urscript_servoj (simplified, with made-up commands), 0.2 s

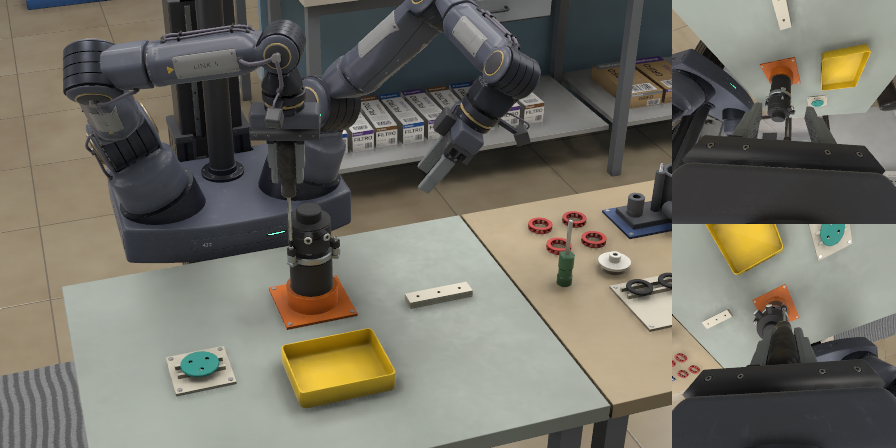R joints -7 46 61 74 -48 100 -95, 432 26 283, 0 0 -100, -34 -94 0, 29. L joints 28 31 32 65 -3 99 -107, 485 251 269, -20 -54 -82, 94 -34 0, 61. Torso joints 530. Base. Camera 1968 -352 1146, -82 24 -52, 30 95 -2
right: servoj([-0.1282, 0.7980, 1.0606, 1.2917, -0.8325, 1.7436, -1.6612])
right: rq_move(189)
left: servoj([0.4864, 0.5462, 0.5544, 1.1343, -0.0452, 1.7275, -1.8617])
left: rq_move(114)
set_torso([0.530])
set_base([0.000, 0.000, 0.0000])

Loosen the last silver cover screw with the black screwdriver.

right: servoj([-0.1383, 0.7890, 1.0474, 1.2799, -0.8210, 1.7495, -1.5624])
right: rq_move(212)
left: servoj([0.4877, 0.5457, 0.5543, 1.1374, -0.0452, 1.7250, -1.8628])
set_base([0.000, 0.000, 0.0001])
